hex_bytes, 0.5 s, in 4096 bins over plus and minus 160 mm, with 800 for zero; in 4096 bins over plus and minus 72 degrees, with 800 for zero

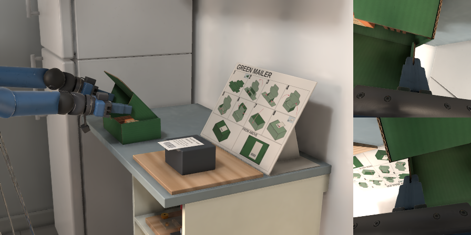R -168 388 1505, 90 20 38, -38 -4 92, 2. L -254 385 1682, 82 39 42, -48 5 88, 2. Base. Camera 1350, 0 27 96, 100 0 0

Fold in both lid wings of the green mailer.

8987F27EE7CF75B7D9FFF89D81880882C75D835FF18047FF800
